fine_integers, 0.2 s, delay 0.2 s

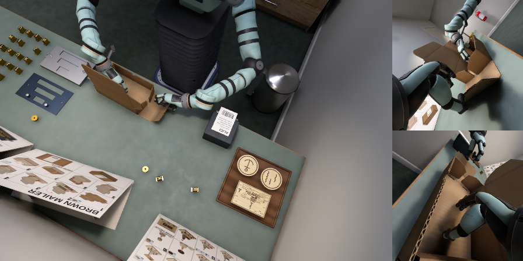R 591 -60 15, 1 1 -100, 34 94 1, 63, tips 12 1 104, 18 77 105, 4 77 105. L 596 168 60, 30 -39 -87, -21 86 -46, 27, tips 10 -13 90, 13 -69 92, 5 -37 62. Base. Camera 977 441 1022, -34 -9 -93, -46 88 8
59111,-5956,1450,5434,30822,195,6304,1157,121,10443,1800,7686,10539,357,7686,10534,59624,16784,5951,-3965,27895,-6461,2698,1005,-1336,8963,1309,-6925,9182,503,-3662,6207,0,0,0

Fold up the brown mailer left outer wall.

59132,-6062,-215,5402,30957,104,4784,1347,1017,10442,1806,7686,10537,421,8347,10720,59707,14234,6731,-3653,29235,-7733,2987,1620,-946,9033,1255,-6900,9145,582,-3677,6226,-6,-1,3
